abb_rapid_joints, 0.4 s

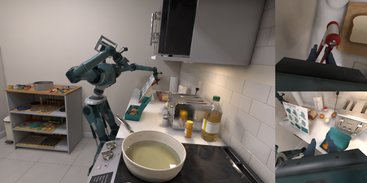R joints 138 85 -98 107 -53 78 -21, 404 -317 370, 49 62 -62, 79 -61 1, 36. L joints 108 63 -117 52 -89 72 -1, 533 639 116, 21 26 -94, 19 -96 -22, 25. Torso joints 425. Base. Camera 720 -1366 470, -22 95 -24, 97 24 6
T_ROB_R: MoveAbsJ [138.3,85.3,-98.4,106.7,-52.7,78.1,-20.7], vmax, fine, tool0;
T_ROB_R: g_MoveTo 36.3;
T_ROB_L: MoveAbsJ [108.4,62.7,-117.4,51.6,-89.1,71.6,-1.4], vmax, fine, tool0;
T_ROB_L: g_MoveTo 25.5;
Set_torso [425.2];
Set_base [0.0,0.0,0.0];

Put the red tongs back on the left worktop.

T_ROB_R: MoveAbsJ [138.2,85.3,-98.5,106.7,-52.7,78.1,-20.7], vmax, fine, tool0;
T_ROB_L: MoveAbsJ [100.6,60.7,-114.9,45.7,-86.3,58.8,-4.5], vmax, fine, tool0;
T_ROB_L: g_MoveTo 23.7;
Set_base [0.0,-0.1,0.0];
